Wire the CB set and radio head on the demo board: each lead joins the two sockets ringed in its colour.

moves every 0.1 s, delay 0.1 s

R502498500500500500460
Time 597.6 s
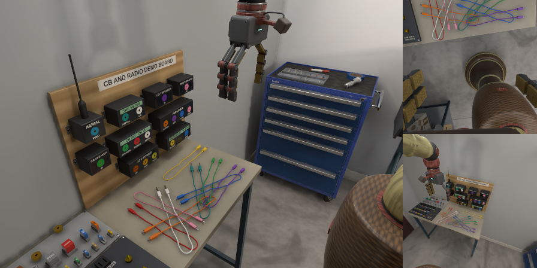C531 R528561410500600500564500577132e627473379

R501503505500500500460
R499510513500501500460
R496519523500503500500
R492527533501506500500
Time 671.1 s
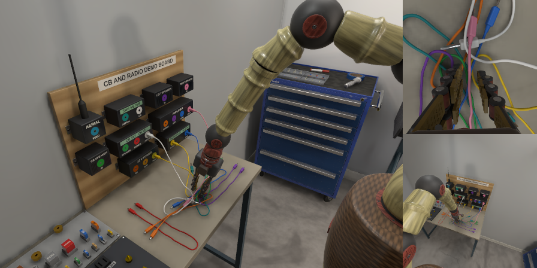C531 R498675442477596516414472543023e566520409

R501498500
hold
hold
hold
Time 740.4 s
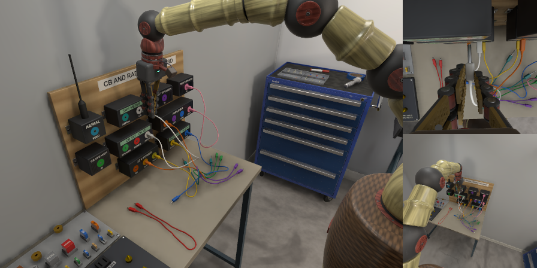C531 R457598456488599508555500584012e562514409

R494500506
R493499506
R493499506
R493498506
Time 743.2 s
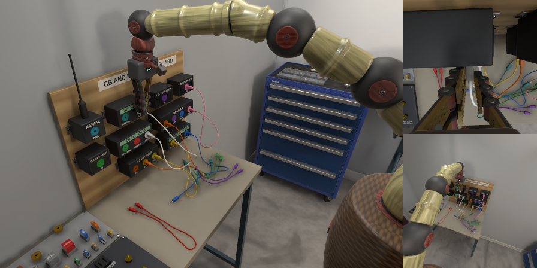C531 R450598461489599508554500584012e554526414

R502498499
hold
hold
hold
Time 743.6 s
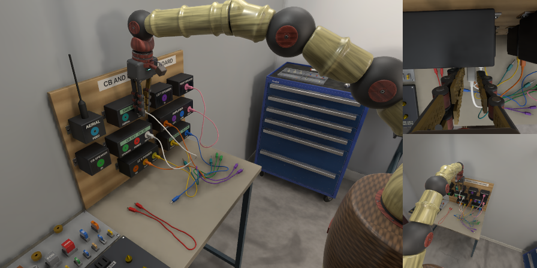C531 R450598461489599508554500584022e555526413

R504489495500500500497
R504479487
R503468476
R502462466
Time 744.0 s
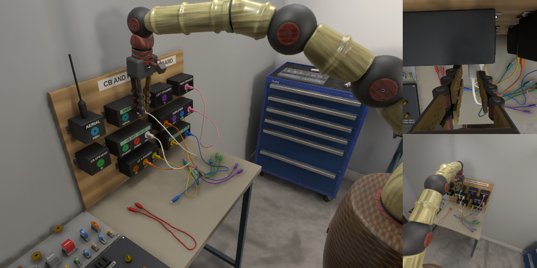C531 R450594458489599508554500584022e556521410

R499458457
R497458449
R496463444
R495468440
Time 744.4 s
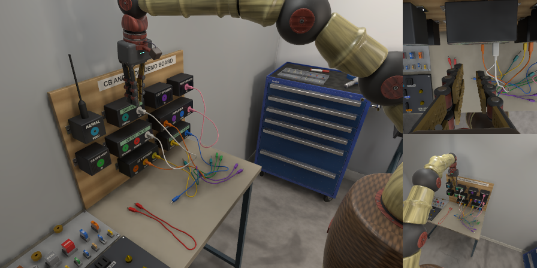C531 R448577439488599508554500584019e558514400

R496479437
R496491436
R498510440
R499530447499500501500
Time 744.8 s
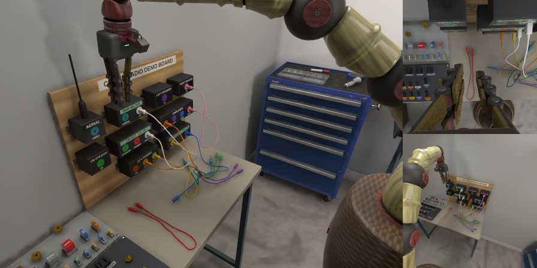C531 R446571414488599508554499584019e558510388

R501548462498501503500
R502558478497501504500
R504564493496501504500
R504565503496501504500
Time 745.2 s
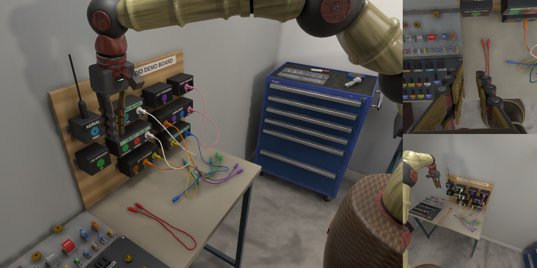C531 R445592399485599506555503583019e560509384

R504566510496501504500
R504565514496501505500
R504564519496501505500
R504563523497501505500
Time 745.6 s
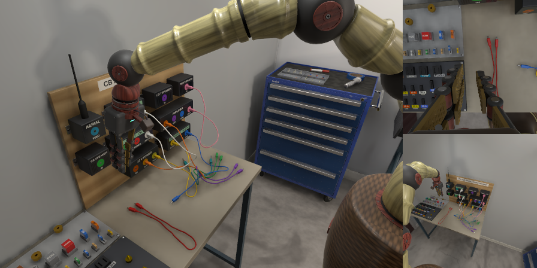C531 R446619403480598501556510582019e558515388

R504562526497501505500
R504561528497501504500
R504560530497501504500
R503559532497501504500
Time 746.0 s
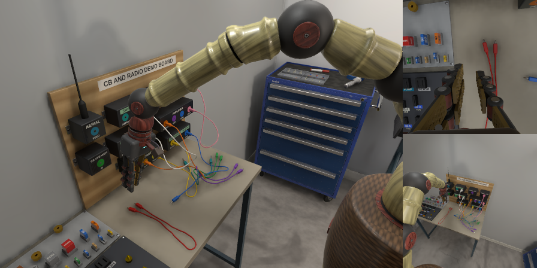C531 R446645413475597497557517581019e553526396

R503554530
R503547527499500502500
R502536521
R502526515
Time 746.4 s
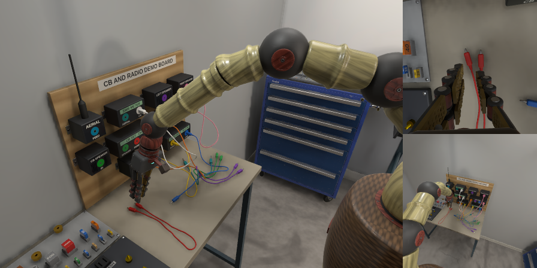C531 R447667424473596494557521580019e548539404

R501512508
hold
hold
hold
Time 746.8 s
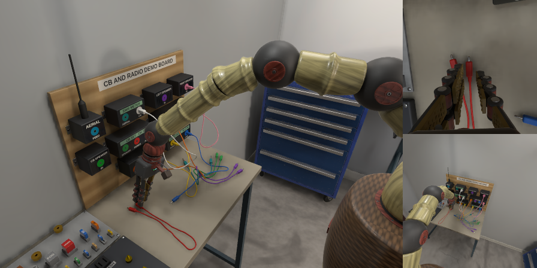C531 R447672427472596494556521580019e548542405

R501501500
R500505500
R500509498
R500511497
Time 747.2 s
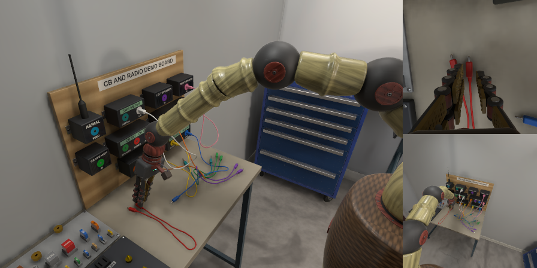C531 R447674427472596495556521580019e547544405

R500511498
R500507499
Re492504501
hold
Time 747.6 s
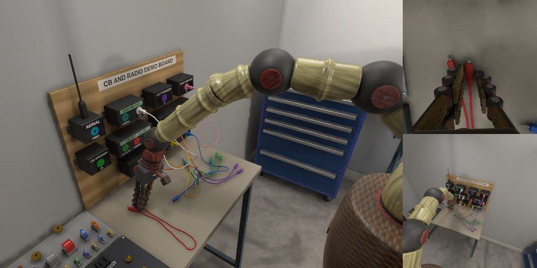C531 R446678426472596495556521580019e545546405

hold
hold
R502500500500500500481
hold
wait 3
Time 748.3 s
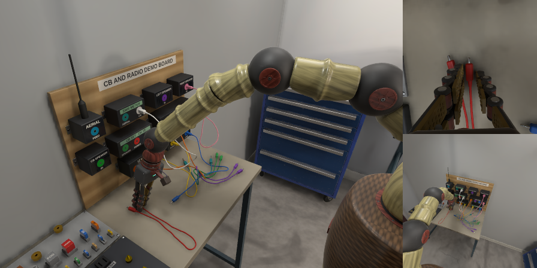C531 R446678426472596495556521580019e545546405

hold
hold
hold
hold
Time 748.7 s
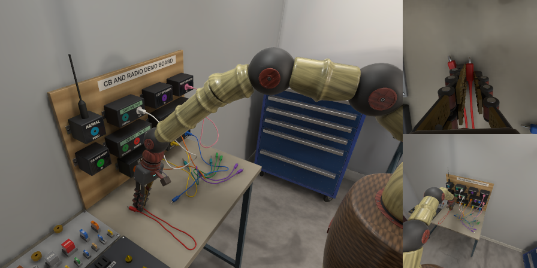C531 R446678426472596495556521580011e545546405

hold
hold
hold
hold
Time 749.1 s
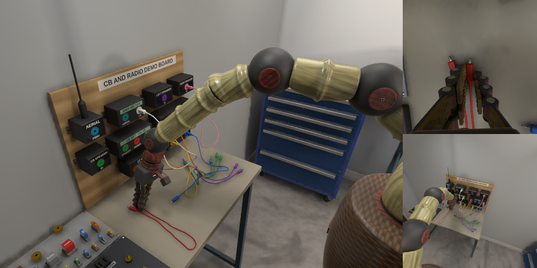C531 R446678426472596495556521580011e545546405

R504492500
R507484501500500498500
R512473500501499492500
R518465498501498486500
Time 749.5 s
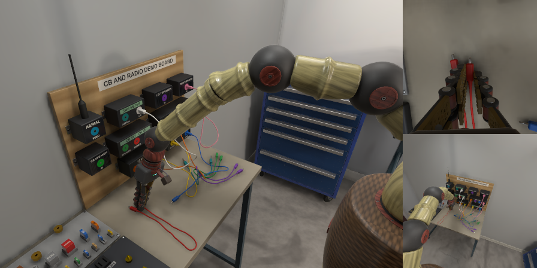C531 R447675426474596495557520580011e546542405

R524457496504497482500
R527451496507497482500
R523447504512497491500
R514452516515497501500
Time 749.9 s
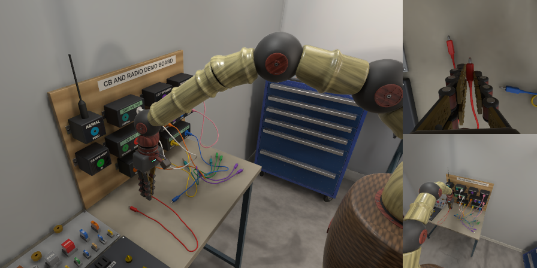C531 R455661425494600499556504583011e547536401

R497472532512497507500
R482497542508498507500
R475515543504499504500
R475517535
